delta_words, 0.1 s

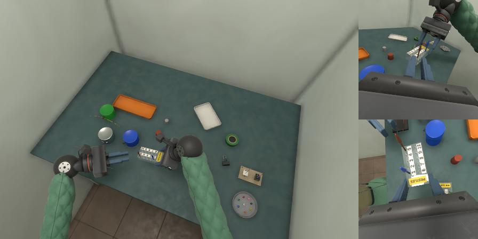R -74 804 285, -54 83 13, 25 1 97, 49. L -208 769 277, 94 21 26, 27 0 -96, 14. Camera 923, 1 86 50, 100 -1 0

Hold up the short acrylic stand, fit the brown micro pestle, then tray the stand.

R right 0 tipaway 0 close 10 L right 23 down 7 away 6 cw 1
